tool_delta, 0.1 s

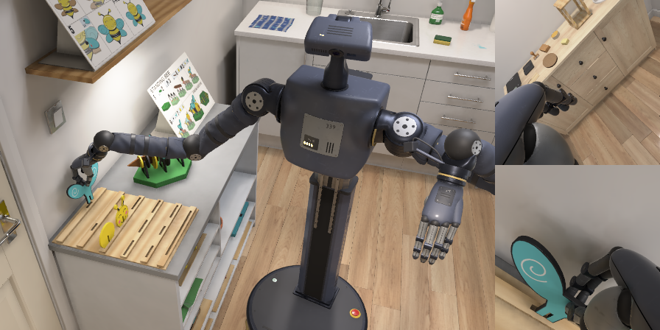R -577 1107 1360, 0 100 0, -97 0 26, 3, tips 15 40 123, 23 58 125, 6 58 125, -10 43 56, -22 42 51. L 410 766 760, 0 100 0, 46 0 89, 96, tips 15 12 123, 21 -106 124, 4 -106 125, -13 -107 122, -28 -104 102. Base. Camera 1223, 1 60 80, 100 -2 0

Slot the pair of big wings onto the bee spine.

R466476474500500489497t500506498i499497499m499497498r499500501l501500501 L499501500500500500500 B500500500
